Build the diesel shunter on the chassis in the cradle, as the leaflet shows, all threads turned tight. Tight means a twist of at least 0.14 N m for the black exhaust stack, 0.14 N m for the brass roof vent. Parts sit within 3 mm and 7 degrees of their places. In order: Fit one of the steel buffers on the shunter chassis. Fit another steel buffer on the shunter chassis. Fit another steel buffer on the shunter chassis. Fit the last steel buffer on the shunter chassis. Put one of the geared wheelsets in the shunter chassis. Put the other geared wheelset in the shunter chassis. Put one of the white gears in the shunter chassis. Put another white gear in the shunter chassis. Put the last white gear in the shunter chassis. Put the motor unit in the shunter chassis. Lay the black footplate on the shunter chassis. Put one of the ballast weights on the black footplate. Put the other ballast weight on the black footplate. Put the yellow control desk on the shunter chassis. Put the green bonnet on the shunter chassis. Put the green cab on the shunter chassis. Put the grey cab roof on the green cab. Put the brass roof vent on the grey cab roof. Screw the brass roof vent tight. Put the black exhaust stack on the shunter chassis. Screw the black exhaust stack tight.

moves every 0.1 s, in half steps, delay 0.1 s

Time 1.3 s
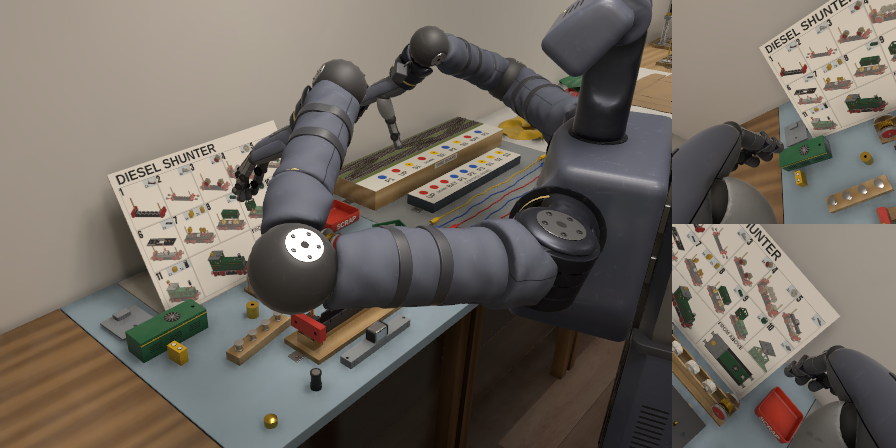C528 R519621565500600500410500544096t515488623i521606624m504606625r487607622l472604602e596602606 L480614483500600500590500456096t515512623i521394624m504394625r487393622l472396602e489592396

hold
R500496500 L500496500
R500488500e500490500 L500490500e500490500
R500478500e500478500 L500480500e500478500
R500470500e502468500 L502468500e500468500
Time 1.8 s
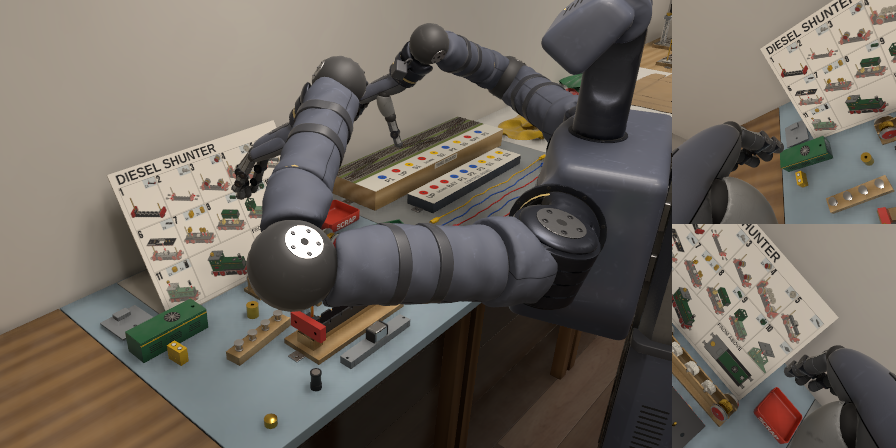C528 R519618565500600500410500544096t515488623i521606624m504606625r487607622l472604602e596600606 L480611483500600500590500456096t515512623i521394624m504394625r487393622l472396602e489589396

R502462500e500464500 L502460498e500464500
R502452500e498458500 L500452500e500458502
R500452500e498456500 L500452500e500456502
R500456500e498458500 L500456500e500458500
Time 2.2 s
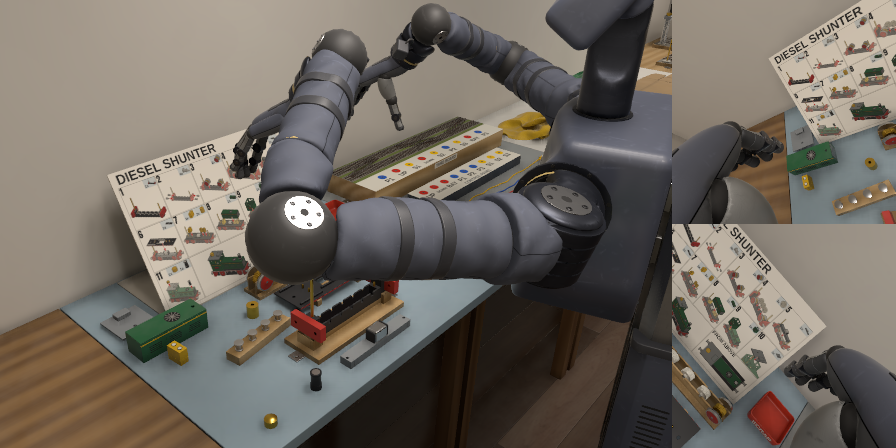C528 R519608565500600500410500544096t515488623i521606624m504606625r487607622l472604602e595591606 L480601483500600500590500456096t515512623i521394624m504394625r487393622l472396602e490580396

R500458498e500460500 L500460500e500460500
R500462498e500462500 L500462500e500462500
R500462500e500462500 L500462500e500462500
R500464500e500462500 L500462500e500462500
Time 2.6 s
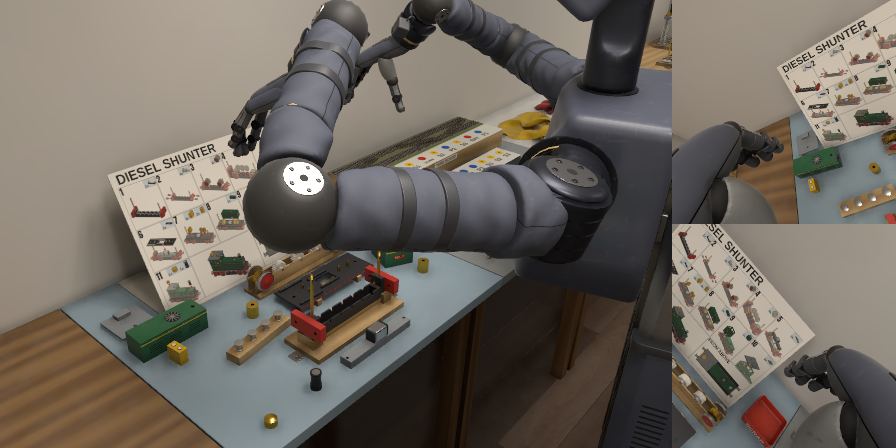C528 R519599565500600500410500544096t515488623i521606624m504606625r487607622l472604602e595582606 L480592483500600500590500456096t515512623i521394624m504394625r487393622l472396602e490571396

R500464500e502462500 L500464500e500462500
R500462500e500462500 L500462500e500462500
R500460500e500462500 L500462500e500462500
R500462500e500462500 L502462500e500462500
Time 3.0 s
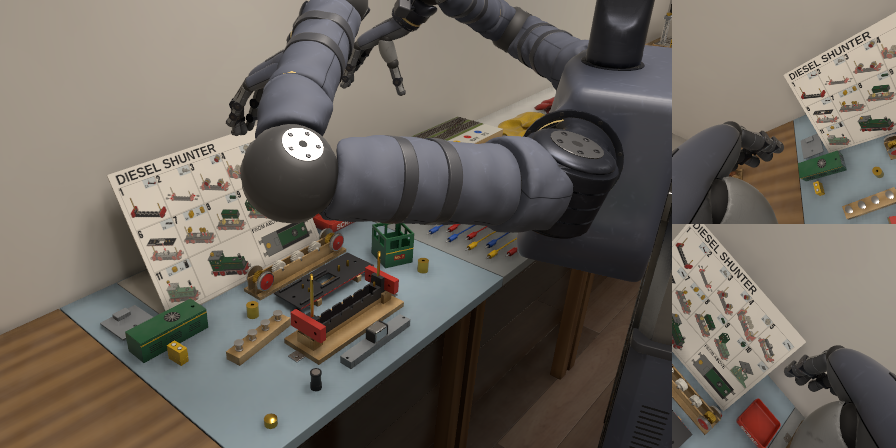C528 R519591565500600500410500544096t515488623i521606624m504606625r487607622l472604602e595573606 L480584483500600500590500456096t515512623i521394624m504394625r487393622l472396602e490563396

R500462500e500462500 L502462500e500462500
R502464500e500464500 L500462500e500464500
R502466500e500466500 L500466498e500466498
R500464500e500464500 L500466498e500464498
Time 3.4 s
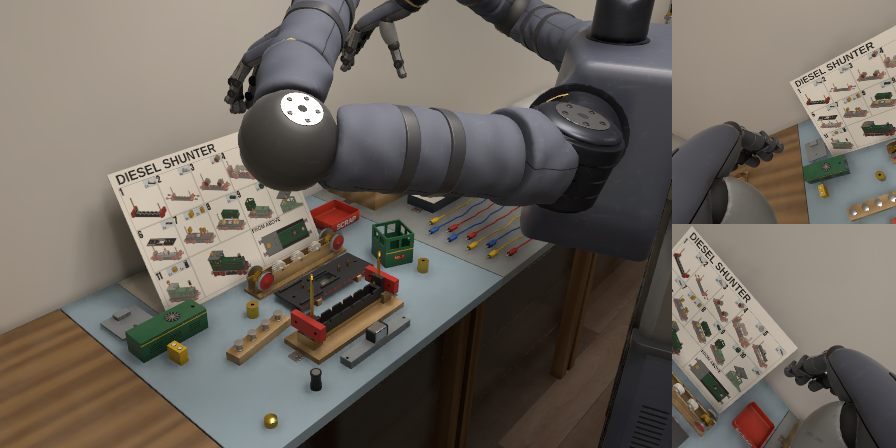C528 R519583565500600500410500544096t515488623i521606624m504606625r487607622l472604602e595565606 L480576483500600500590500456096t515512623i521394624m504394625r487393622l472396602e490555396

R500462500e500460500 L500462500e500460500
R500460500e500458500 L500458500e500458500
R500458500e500458500 L500456500e500458500
R500458500e500458500 L500458500e500460500
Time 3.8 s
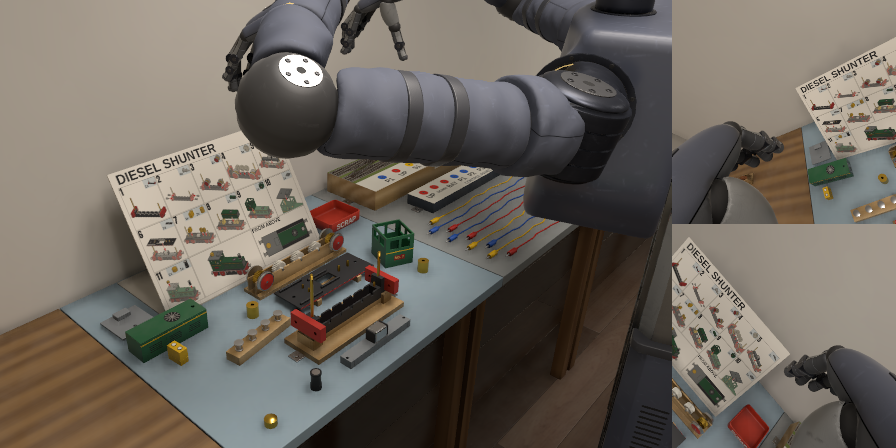C528 R519574565500600500410500544096t515488623i521606624m504606625r487607622l472604602e595556606 L480566483500600500590500456096t515512623i521394624m504394625r487393622l472396602e490545396

R500464498e500462500 L500464500e500462500
R500474500e504466500 L500474500e500466498
R500484500e504480500 L500486500e500478498
hold
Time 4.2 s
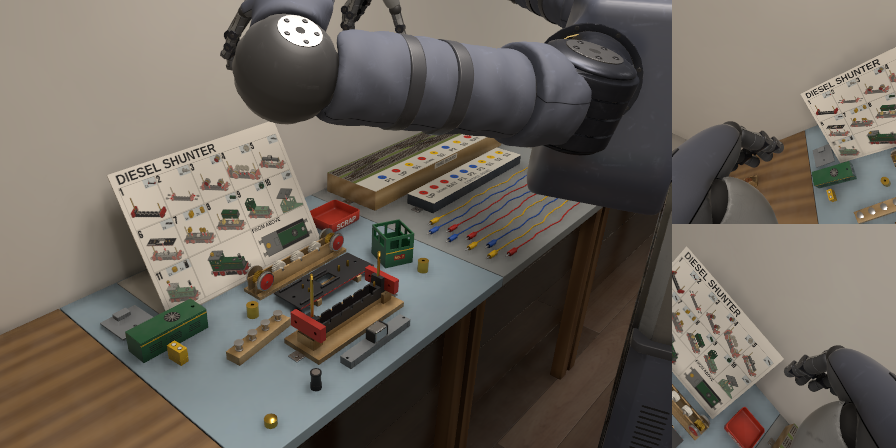C528 R519568565500600500410500544096t515488623i521606624m504606625r487607622l472604602e596549606 L480561483500600500590500456096t515512623i521394624m504394625r487393622l472396602e490538396

hold
L500498500
R500498500
hold
B500500501
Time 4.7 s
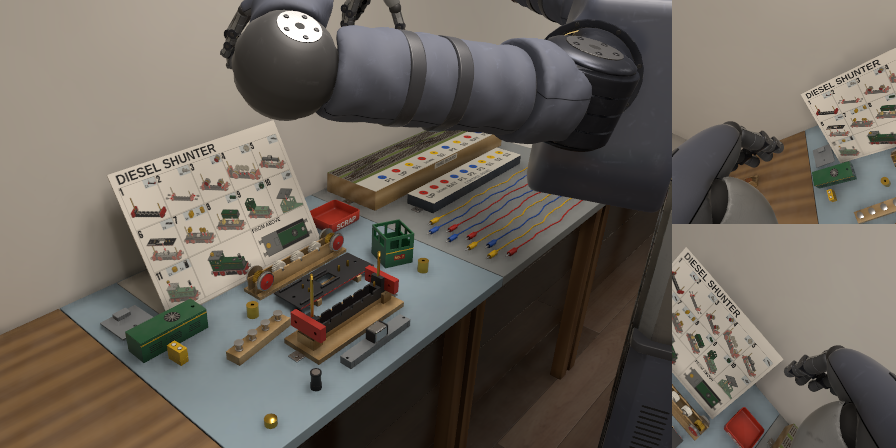C528 R519568565500600500410500544096t515488623i521606624m504606625r487607622l472604602e596549606 L480561483500600500590500456096t515512623i521394624m504394625r487393622l472396602e490538396

B500500505
B500500513
B500500521
L498500496 B500500529
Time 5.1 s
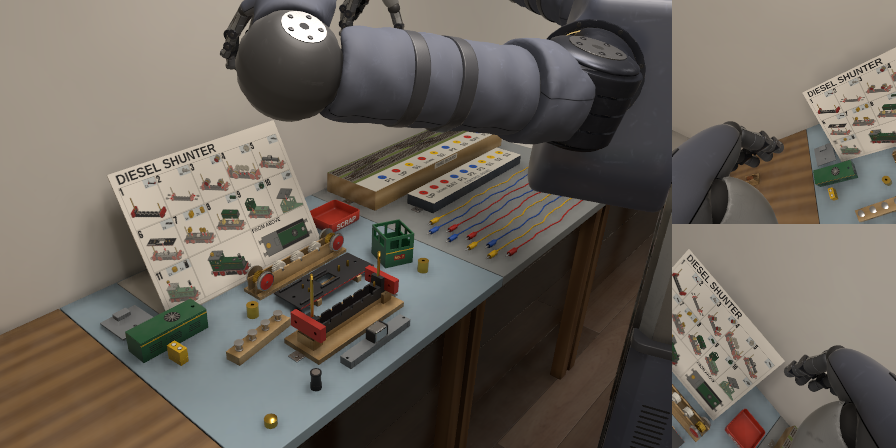C528 R517568563500600500409500542096t515488623i521606624m504606625r487607622l472604602e591549606 L480560480500600500591500458096t515512623i521394624m504394625r487393622l472396602e492538392

R498498496 B500500536
B500500544
B500500550
R500500498 B500500556
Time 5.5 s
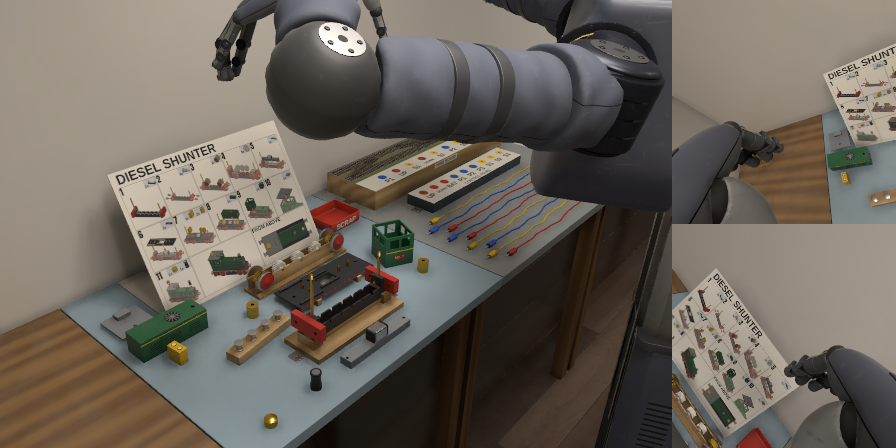C528 R506568551500600500405500531096t515488623i521606624m504606625r487607622l472604602e573549602 L479561464500600500595500469096t515512623i521394624m504394625r487393622l472396602e503539378

B500500561
B500500566
L500500496 B500500570
B500500574
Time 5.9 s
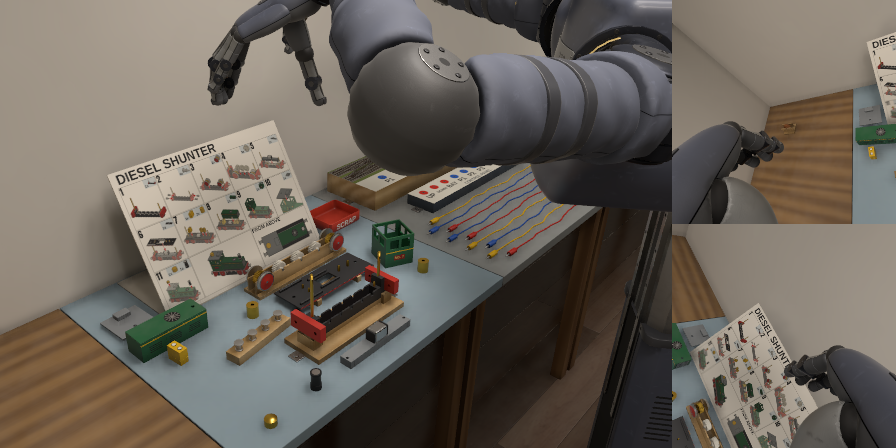C528 R491568530500600500401500512096t515488623i521606624m504606625r487607622l472604602e546549593 L482561440500600500599500488096t515512623i521394624m504394625r487393622l472396602e523539359

R500498498 L502498498 B500500577
B500500580
B500500581
R500500500 B500500582
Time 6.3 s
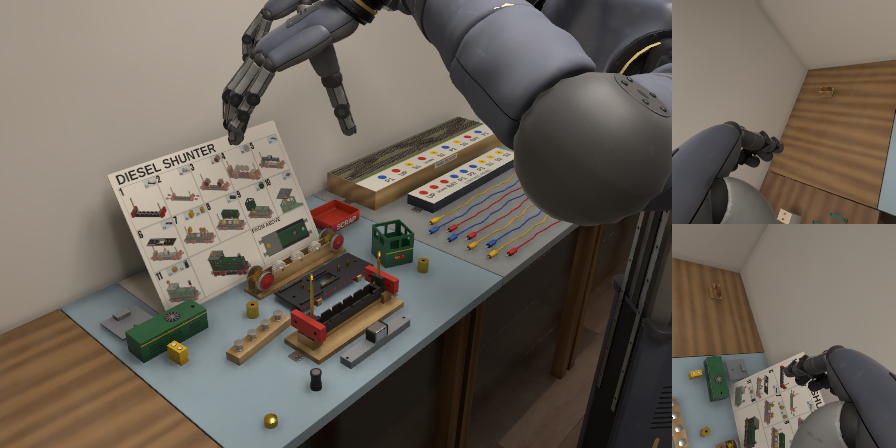C528 R480568501500600500401500488096t515488623i521606624m504606625r487607622l472604602e518549575 L493561411500600500599500512096t515512623i521394624m504394625r487393622l472396602e552539342

B500500582
B500500581
B500500579
B500500577
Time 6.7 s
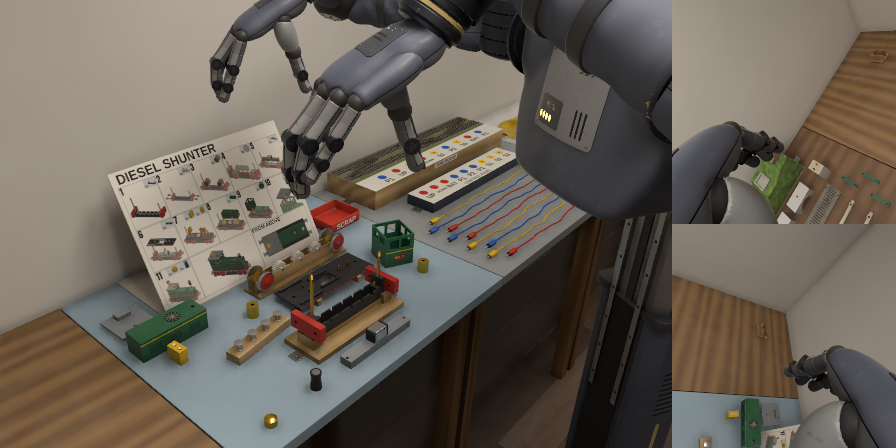C528 R475568468500600500407500463096t515488623i521606624m504606625r487607622l472604602e494549549 L510561384500600500593500537096t515512623i521394624m504394625r487393622l472396602e585539332

B500500574
B500500569
B500500565
L500500502 B500500560
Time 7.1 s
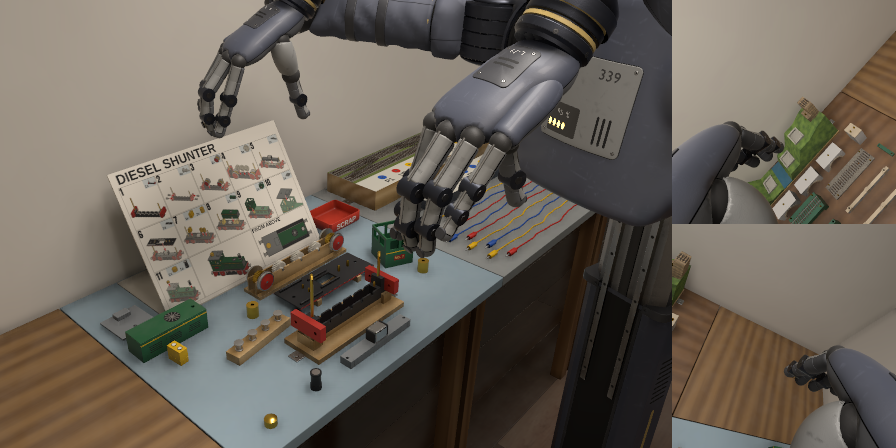C528 R479568439500600500417500444096t515488623i521606624m504606625r487607622l472604602e479549523 L531560365500600500583500556096t515512623i521394624m504394625r487393622l472396602e615539331

B500500554
B500500547
R500500504 B500500541
B500500534
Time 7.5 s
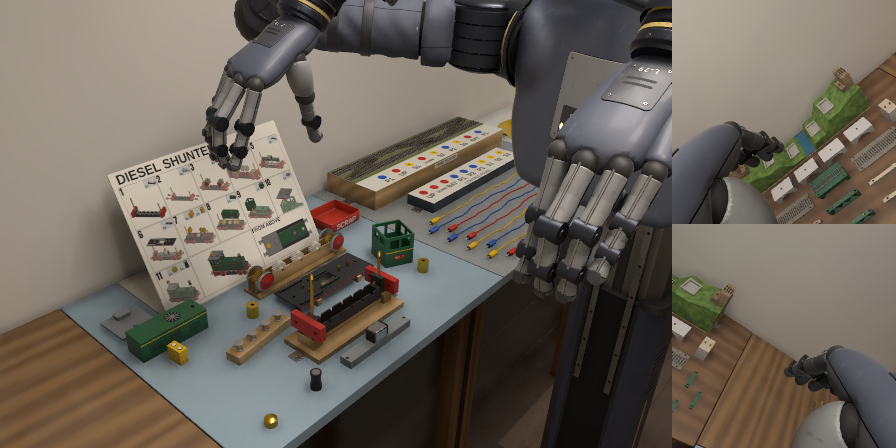C528 R485568419500600500427500431096t515488623i521606624m504606625r487607622l472604602e472549504 L549561354500600500572500569096t515512623i521394624m504394625r487393622l472396602e635539334

L498498502 B500500527
B500500519
L498500502 B500500511
R498500504 B502500503
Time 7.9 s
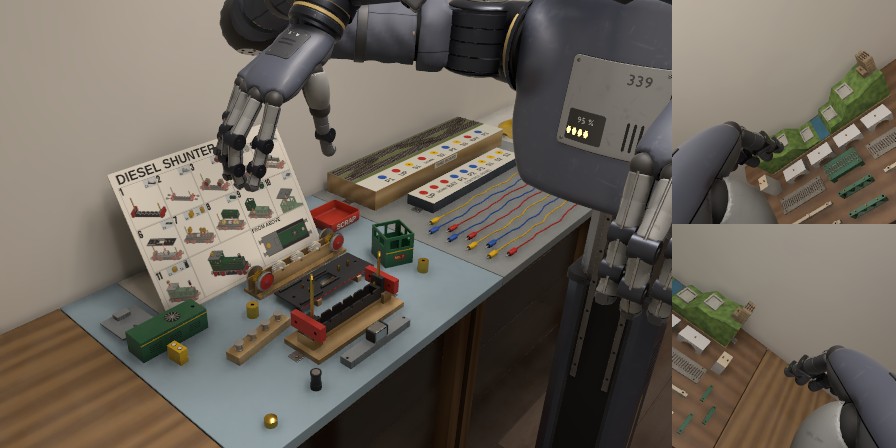C528 R489568410500600500433500426096t515488623i521606624m504606625r487607622l472604602e470549495 L557560351500600500567500574096t515512623i521394624m504394625r487393622l472396602e643539336

B511500500
B525500499
B539500499
B549500499
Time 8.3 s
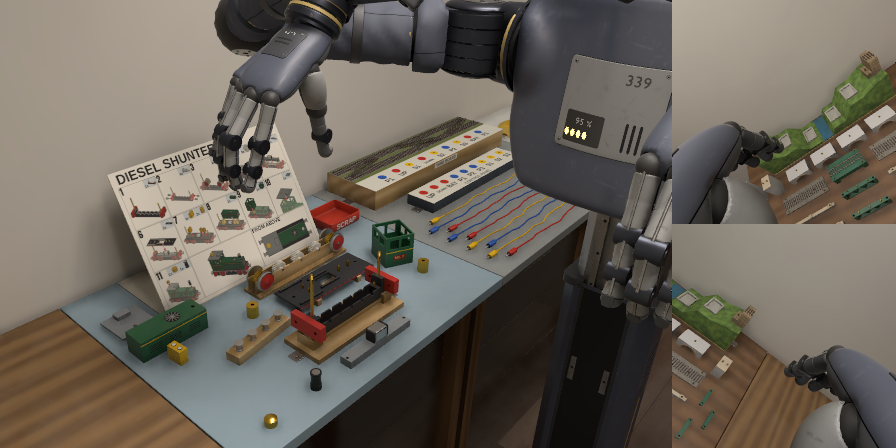C528 R485567407499600499433499426096t515488623i521606624m504606625r487607622l472604602e463549488 L554560347499600499567501574096t515512623i521394624m504394625r487393622l472396602e637539329

R491506487 B554500500
B555500500
B550500500
B540500500
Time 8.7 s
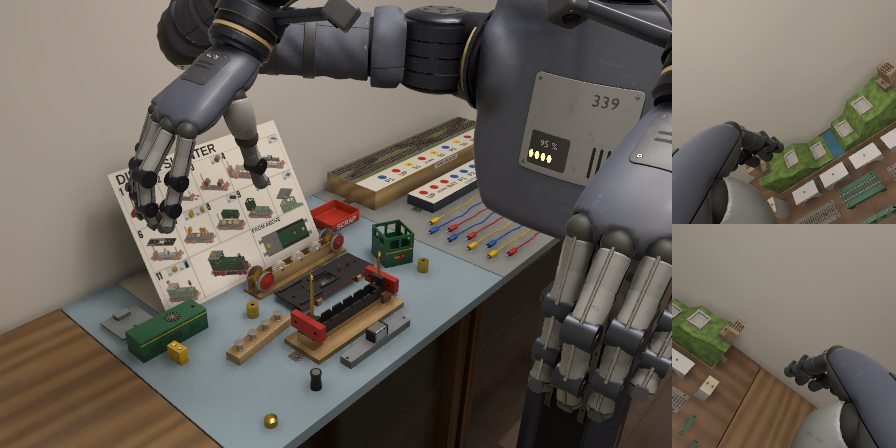C528 R468568387500600500433500426096t515488623i521606624m504606625r487607622l472604602e448549471 L536561327500600500567500574096t515512623i521394624m504394625r487393622l472396602e621539311

B526500500
B511500500
B502500497
B499500491
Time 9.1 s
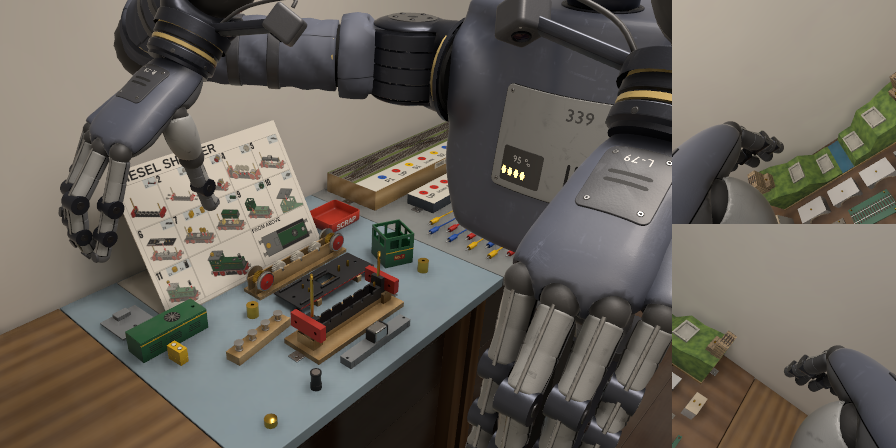C528 R461568379500600500433501426096t515488623i521606624m504606625r487607622l472604602e443549466 L529561319500600500567499574096t515512623i521394624m504394625r487393622l472396602e616539306

L503496506 B499500484
B500500477
B500500470
R494502499 L494502499 B500500464
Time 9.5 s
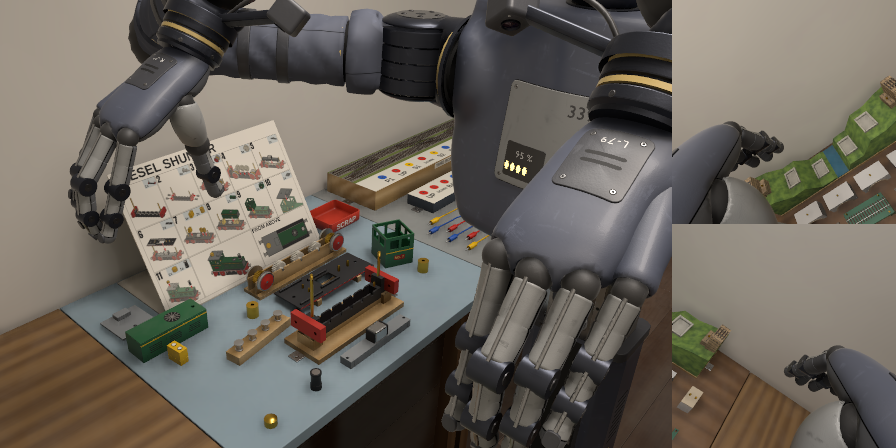C528 R459568387500600500429500430096t515488623i521606624m504606625r487607622l472604602e445549475 L524560324500600500571500571096t515512623i521394624m504394625r487393622l472396602e607538304

B500500459
B500500453
B500500447
R500500502 B500500442
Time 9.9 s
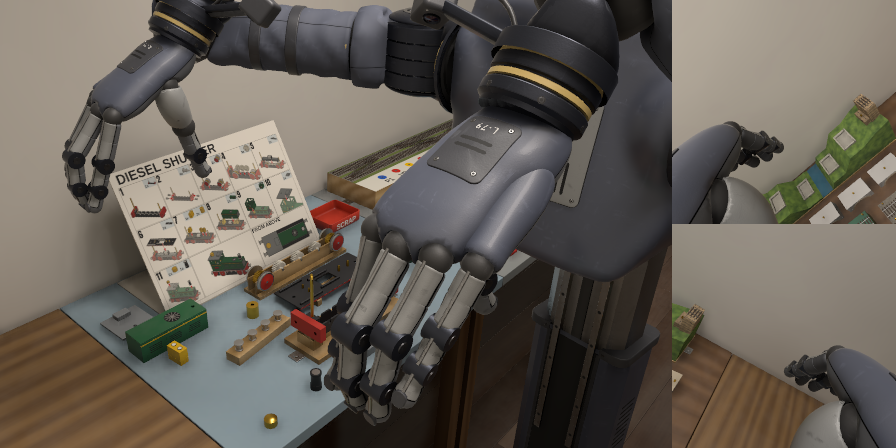C528 R453568404500600500420500440096t515488623i521606624m504606625r487607622l472604602e452549494 L509560332500600500580500560096t515512623i521394624m504394625r487393622l472396602e587538301

B500500438
L498500502 B500500434
B500500429
B500500426
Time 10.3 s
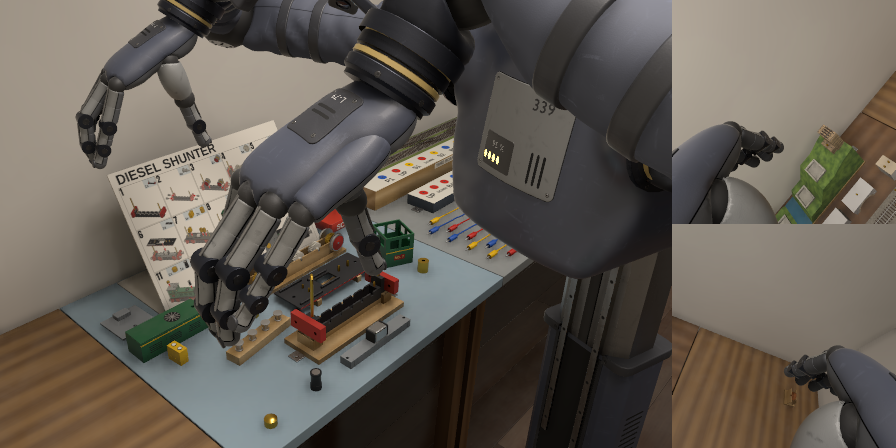C528 R449568429500600500410500457096t515488623i521606624m504606625r487607622l472604602e466549519 L489561348500600500590500544096t515512623i521394624m504394625r487393622l472396602e559538302

B500500423
B500500421
B500500419
B500500418
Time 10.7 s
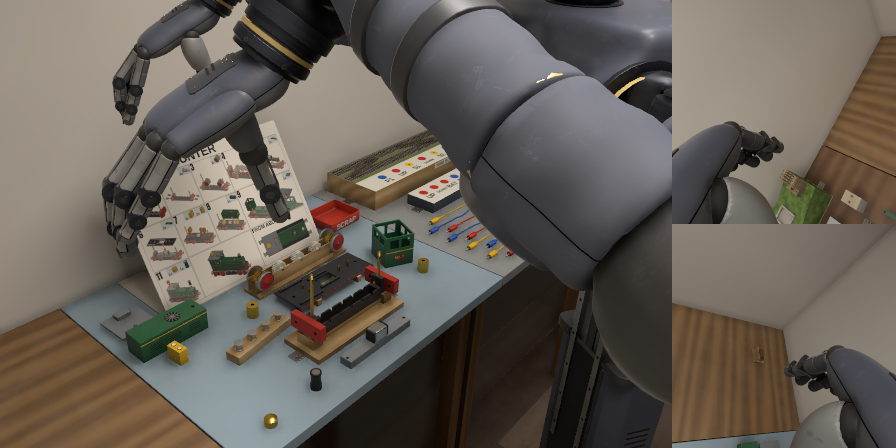C528 R451568461500600500402500479096t515488623i521606624m504606625r487607622l472604602e489549543 L470561372500600500598500521096t515512623i521394624m504394625r487393622l472396602e527538311

R502500502 B500500417
B500500417
B500500417
B500500418
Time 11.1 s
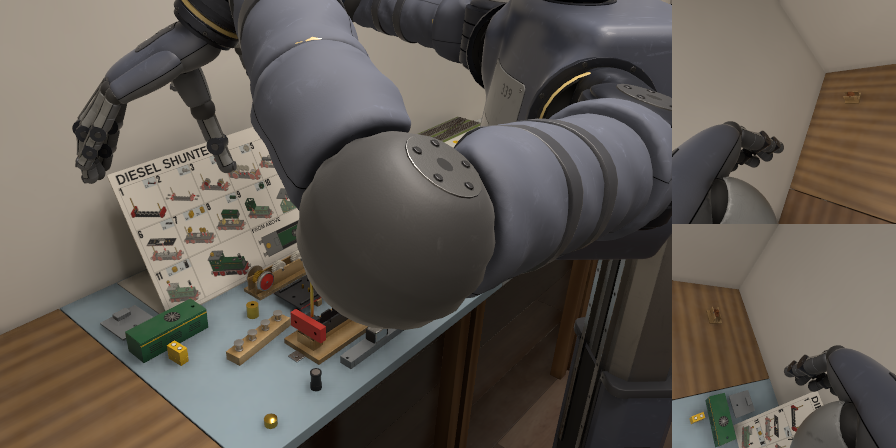C528 R461568493500600500400500505096t515488623i521606624m504606625r487607622l472604602e519550563 L457561402500600500600500495096t515512623i521394624m504394625r487393622l472396602e497538329

B500500420
B500500422
B500500425
B500500428
